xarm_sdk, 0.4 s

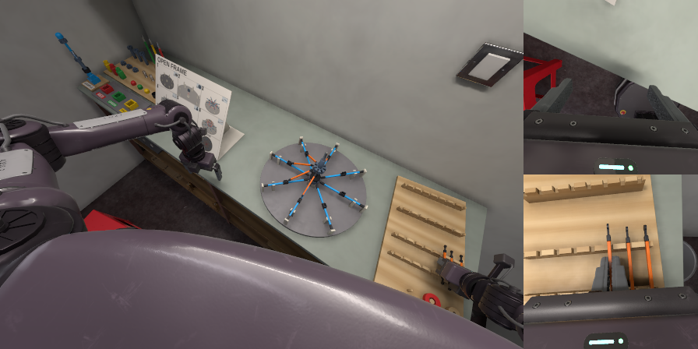R 340 -515 810, 55 -13 -83, -23 -97 -1, 4. L 436 332 829, 0 0 -100, 0 -100 0, 110. Base. Camera 119 16 1483, 49 13 -86, 26 -96 0
right.set_servo_cartesian([339.7, -515.0, 809.7, -179.6, -34.3, -13.6])
right.set_gripper_position(29)
left.set_servo_cartesian([435.8, 331.6, 828.7, 180.0, 0.1, 0.0])
left.set_gripper_position(850)
base.move(0.0, 0.0, 0.0)

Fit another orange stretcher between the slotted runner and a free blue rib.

right.set_servo_cartesian([372.0, -461.1, 838.5, -179.5, -28.6, -22.3])
right.set_gripper_position(0)
left.set_servo_cartesian([435.6, 332.2, 828.6, 179.9, 0.0, 0.0])
